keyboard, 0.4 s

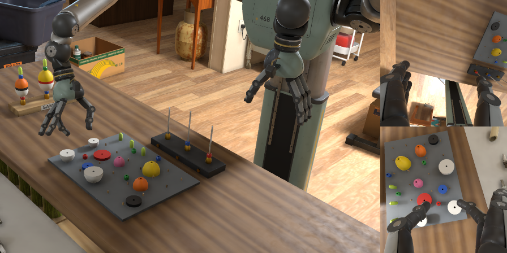R -280 720 1313, 30 87 -40, -79 0 -61, 52, tips 0 -36 145, 23 98 133, 0 34 147, -23 102 129. L 248 498 1085, 0 100 0, -82 0 57, 126, tips 0 76 145, 23 -74 147, 0 -74 147, -23 -74 147. Base. Camera 844, 4 46 88, 100 -8 0

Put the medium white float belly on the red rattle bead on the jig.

R> a31 f37 s8 i1 e4
